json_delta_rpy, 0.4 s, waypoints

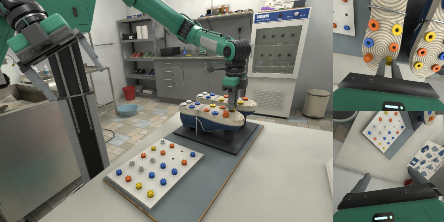R 517 12 366, 31 36 -88, 14 90 42, 110. L 486 539 170, 0 0 -100, -37 93 0, 17. Base. Camera 952 9 439, -83 42 -38, 48 88 -7

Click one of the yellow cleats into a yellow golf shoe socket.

{"right": {"position": {"x": 0.1, "y": -0.2, "z": -0.4}}, "left": {"position": {"x": 0.3, "y": -1.0, "z": 1.5}, "rotation": {"roll": -0.1, "pitch": 0.0, "yaw": 0.0}, "grip": 0.32}, "base": {"forward": -0.2, "left": 0.1, "turn_left": 0.0}}
